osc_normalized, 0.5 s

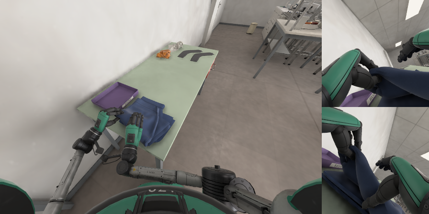R 419 139 887, 83 -5 -56, 56 -4 83, 96, tips 15 -12 123, 21 106 124, 4 106 126, -13 107 121, -28 103 103. L 467 221 922, 71 -59 -39, -41 9 -91, 4, tips 15 -33 125, 21 -51 126, 6 -53 126, -13 -49 122, -28 -49 109. Base. Head 0 46. Camera 99 0 1389, 66 0 -75, 0 -100 0

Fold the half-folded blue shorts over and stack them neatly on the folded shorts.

[0.011, -0.136, 0.020, 0.002, -0.013, -0.120, -1.00, 0.000, 0.000, 0.000, 0.000, 0.000, 0.000, 0.000, 0.000, 0.000, 0.000, 0.000, 0.000, 0.000, 0.000, 0.000, -0.013, 0.009, -0.042, 0.071, -0.014, -0.006, 1.00, 0.000, 0.000, 0.000, 0.000, 0.000, 0.000, 0.000, 0.000, 0.000, 0.000, 0.000, 0.000, 0.000, 0.000, 0.000, 0.000, 0.000, 0.000, 0.000, 0.000]
